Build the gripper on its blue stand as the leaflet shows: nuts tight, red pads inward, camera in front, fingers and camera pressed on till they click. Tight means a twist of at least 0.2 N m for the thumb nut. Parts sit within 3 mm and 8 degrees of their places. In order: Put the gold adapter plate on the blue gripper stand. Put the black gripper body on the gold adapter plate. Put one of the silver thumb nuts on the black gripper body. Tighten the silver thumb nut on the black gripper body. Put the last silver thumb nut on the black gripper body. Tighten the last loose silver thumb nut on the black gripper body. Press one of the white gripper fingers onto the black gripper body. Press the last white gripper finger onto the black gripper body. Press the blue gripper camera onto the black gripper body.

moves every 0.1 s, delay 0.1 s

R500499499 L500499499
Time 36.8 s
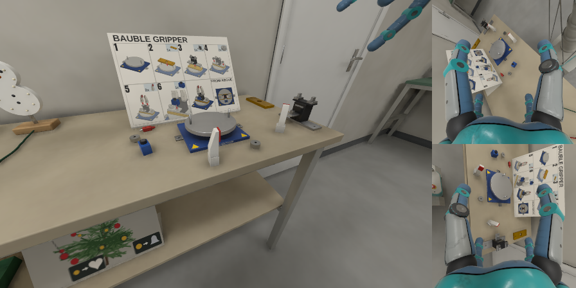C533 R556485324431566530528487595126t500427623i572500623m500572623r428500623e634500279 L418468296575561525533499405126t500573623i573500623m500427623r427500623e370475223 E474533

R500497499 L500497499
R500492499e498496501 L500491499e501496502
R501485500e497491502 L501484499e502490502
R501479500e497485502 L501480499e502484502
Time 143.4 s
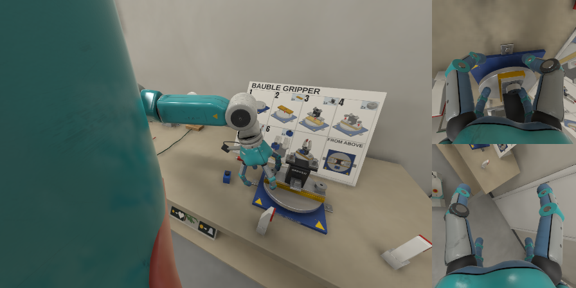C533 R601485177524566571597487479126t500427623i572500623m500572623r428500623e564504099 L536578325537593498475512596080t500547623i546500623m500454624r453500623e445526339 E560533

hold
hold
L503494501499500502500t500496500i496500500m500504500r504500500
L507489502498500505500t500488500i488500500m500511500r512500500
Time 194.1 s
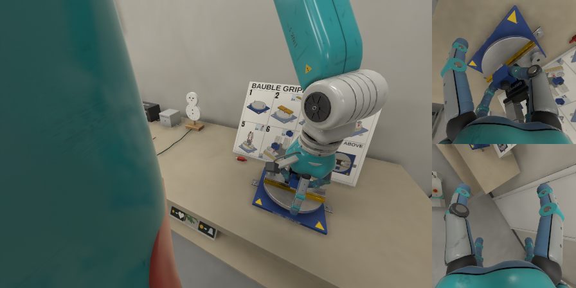C533 R601485177524566571597487479126t500427623i572500623m500572623r428500623e564504099 L549566310513597522411502546027t500519622i576500622m500478622r424500622e516456333 E560533

L499509499
L500499500500500500500t500471480m500541468
hold
hold
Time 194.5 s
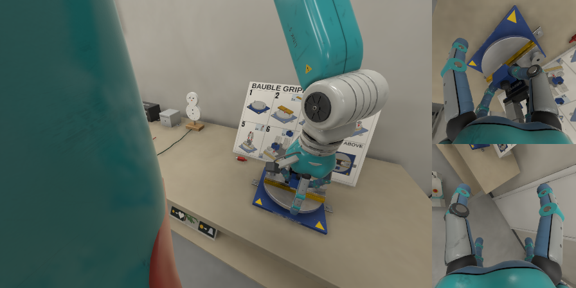C533 R601485178524566571597487479126t500427623i572500623m500572623r428500623e564504099 L549566310513597522411501546027t500519621i576500622m500478622r424500622e516456333 E560533

hold
hold
hold
L499498499
L499497499
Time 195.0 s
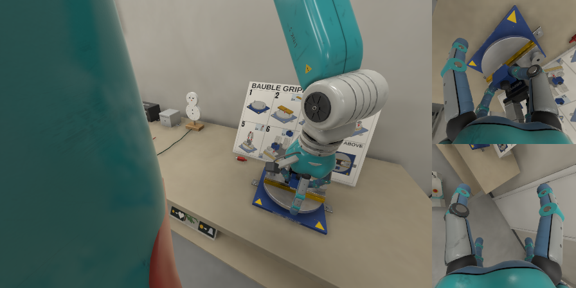C533 R601485177524566571597487479126t500427623i572500623m500572623r428500623e564504099 L549566310513597522411501546027t500518621i576500622m500478622r424500622e516456333 E560533

L499497499
hold
Lm500542466
hold
Lt500477486m500534477
Lt500492496m500514494
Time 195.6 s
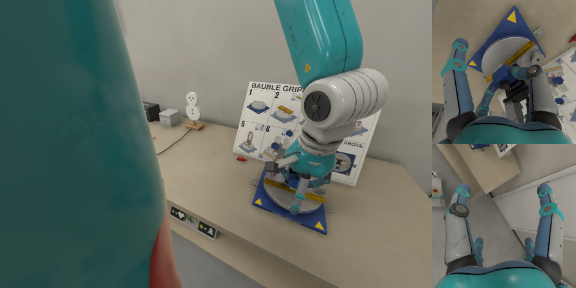C533 R601485178524566571597487479126t500427623i572500623m500572623r428500623e564504099 L549566310513597522411501546028t500519622i576500622m500478623r424500622e516456333 E560533

Lt500501500m500499500
Lt500502500m500498500
Lt500503500m500497500
Lt500503500m500497500
Lt500510501i510500495m500492500r490500495
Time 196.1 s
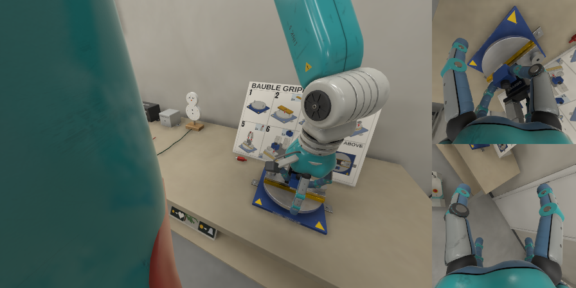C533 R601485178524566571597487479126t500427623i572500623m500572623r428500623e564504099 L549566310513597522411502546035t500523622i576500622m500474623r424500622e516455333 E560533

Lt500510501i514500492r487500492
Li514500492m500494500r489500493
Li511500492r490500493
Lt500502500i507500494r491500493
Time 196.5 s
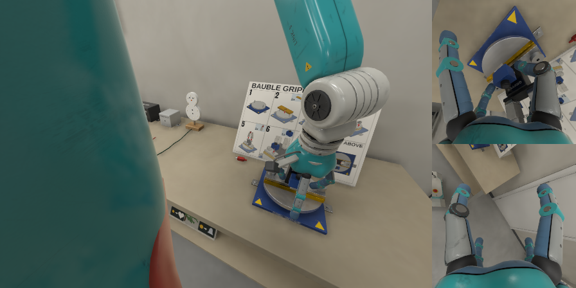C533 R601485178524566571597487479126t500427623i572500623m500572623r428500623e564504099 L549566310513597522411502546052t500532623i591500613m500467623r410500614e516455333 E560533

Li505500496
hold
hold
L499498498r498500498
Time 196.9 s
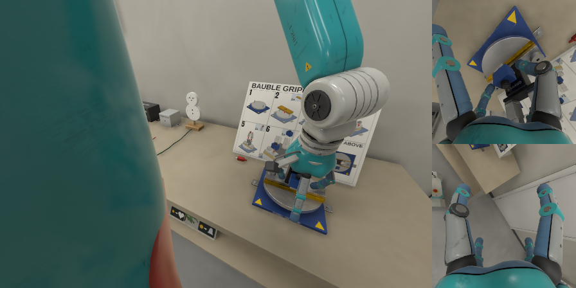C533 R601485178524566571597487479126t500427623i572500623m500572623r428500623e564504099 L549566310513597522411502546054t500534623i596500609m500466623r407500611e516455333 E560533

L496495492
L492490484r498500498
L486485474
L483481467499501500500r496500496
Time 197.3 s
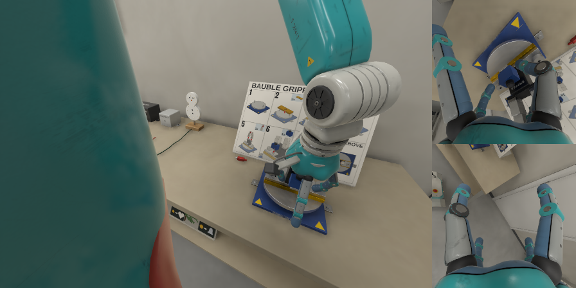C533 R601485178524566571597487479126t500427623i572500623m500572623r428500623e564504099 L545561301513597522411502546054t500534623i596500609m500466623r408500612e517453331 E560533

L488478468498501499500
L496477471497500498500
L511475472493501494500
L526475471489502490500
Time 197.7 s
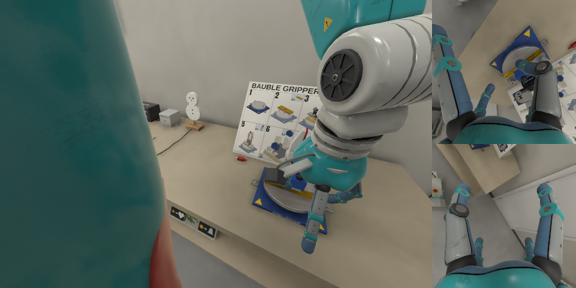C533 R601485178524566571597487479126t500427623i572500623m500572623r428500623e564504099 L545553290518597516412508547054t500534623i596500609m500466623r408500612e518448328 E560533

L538477468488502489500
L543481465489502491500e508498489
L540484465491502493500
L532486468493501495500
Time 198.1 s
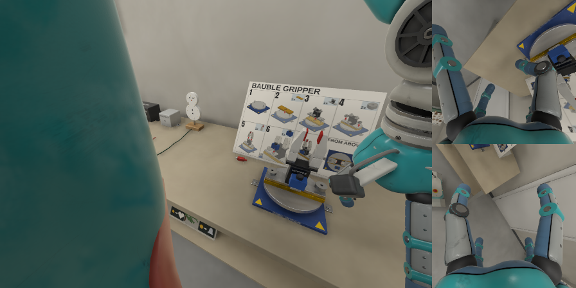C533 R601485177524566571597487479126t500427623i572500623m500572623r428500623e564504099 L562545275531595500416527546054t500534623i596500609m500466623r408500612e520447325 E560533

L522490476495501496500
L515493483
L507497492499500499500
L502498497
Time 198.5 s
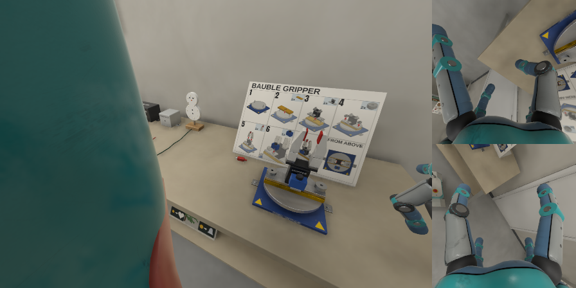C533 R601485177524566571597487479126t500427623i572500623m500572623r428500623e564504099 L569542267534594496417532546054t500534623i596500609m500466623r408500612e523447320 E560533

hold
hold
hold
L500499500
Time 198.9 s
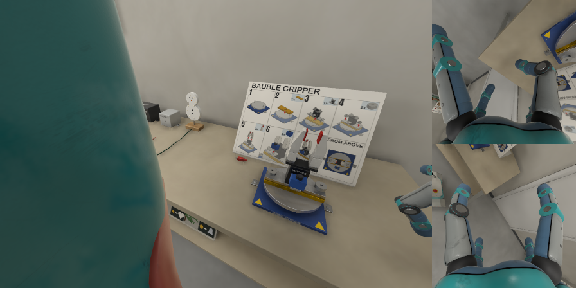C533 R601485177524566571597487479126t500427623i572500623m500572623r428500623e564504099 L569542267534594496417532545054t500534623i596500609m500466623r408500612e523448320 E560533

hold
hold
hold
hold
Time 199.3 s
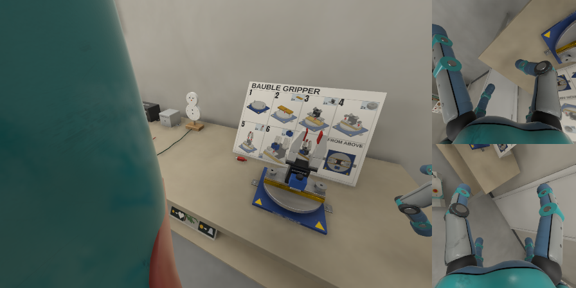C533 R601485178524566571597487479126t500427623i572500623m500572623r428500623e564504099 L569542267534594496417532545054t500534623i596500609m500466623r408500612e523448320 E560533

done
